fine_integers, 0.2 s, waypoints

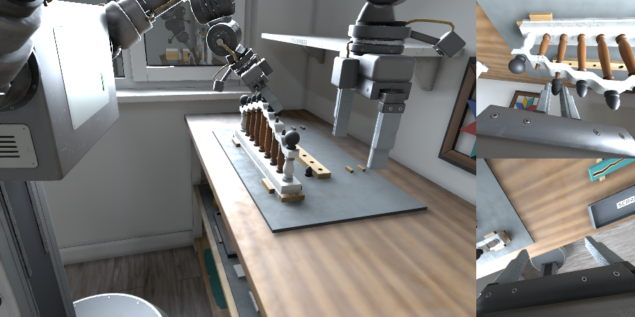R 577 -247 1035, 0 0 -100, 0 -100 0, 110. L 539 129 990, 64 -5 -77, 7 100 0, 18. Base. Camera 372 -642 1187, 9 91 -41, 100 -8 3
57687,-24748,103490,-31416,3,-1,11000,53929,12923,99003,907,24418,-349,1830,0,0,0

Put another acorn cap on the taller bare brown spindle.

57717,-24737,103466,-31416,6,1,11000,53906,12820,98232,901,24416,-360,0,1,-1,1
